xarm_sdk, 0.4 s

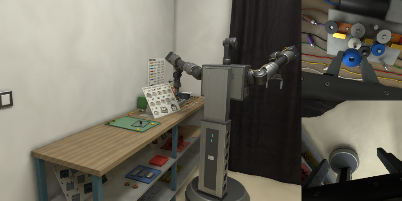R 569 -273 256, 0 0 -100, 0 -100 0, 110. L 373 658 121, 0 -1 -100, 98 18 0, 39. Base. Camera -1966 -738 612, 78 59 -20, 60 -80 0
right.set_servo_cartesian([568.7, -272.5, 256.1, 179.9, 0.0, 0.0])
right.set_gripper_position(850)
left.set_servo_cartesian([372.7, 657.8, 121.4, -179.8, 0.7, 100.4])
left.set_gripper_position(301)
base.move(0.0, 0.0, 0.0)

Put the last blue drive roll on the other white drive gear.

right.set_servo_cartesian([568.2, -273.6, 256.1, 180.0, 0.1, 0.0])
left.set_servo_cartesian([377.6, 664.8, 117.8, -180.2, 0.5, 102.4])
left.set_gripper_position(225)
base.move(0.1, 0.0, 0.0)
